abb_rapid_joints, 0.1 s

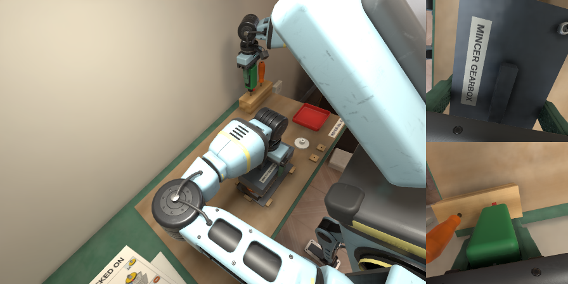R joints 121 29 -92 52 -86 94 -157, 656 -300 183, 0 0 -100, 0 100 0, 42. L joints 116 15 -95 112 89 -85 7, 381 -1 104, 0 0 -100, 100 -1 0, 98. Torso joints 421. Base. Camera 210 320 706, 51 -37 -78, -74 -65 -17
T_ROB_R: MoveAbsJ [121.5,29.5,-92.3,52.1,-86.1,94.2,-157.1], vmax, fine, tool0;
T_ROB_R: g_MoveTo 41.8;
T_ROB_L: MoveAbsJ [116.3,14.6,-95.1,111.8,89.3,-85.1,6.6], vmax, fine, tool0;
T_ROB_L: g_MoveTo 97.8;
Set_torso [421.3];
Set_base [0.0,0.0,0.0];

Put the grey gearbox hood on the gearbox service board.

T_ROB_R: MoveAbsJ [121.6,29.5,-92.3,52.2,-86.1,94.3,-157.0], vmax, fine, tool0;
T_ROB_R: g_MoveTo 31.9;
T_ROB_L: MoveAbsJ [116.6,14.6,-94.8,111.9,89.7,-85.4,6.7], vmax, fine, tool0;
T_ROB_L: g_MoveTo 87.9;
Set_base [-0.1,-0.1,0.0];
